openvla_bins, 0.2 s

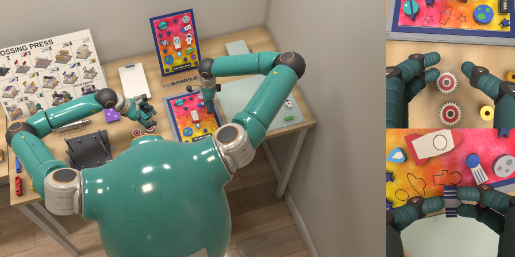R 63 -90 1621, 5 52 85, -4 -85 52, 12, tips 0 -16 129, 12 14 131, -12 14 131. L -157 -40 1569, 59 27 76, 28 82 -50, 26, tips 0 22 145, 12 -21 146, -12 -22 147. Base. Camera 1381, -4 -52 -85

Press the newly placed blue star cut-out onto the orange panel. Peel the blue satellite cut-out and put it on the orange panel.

96 138 127 127 132 137 0 128 128 128 128 128 128 128 128 128 118 134 123 128 128 128 53 128 128 128 128 128 128 128 128 128 128 128 128
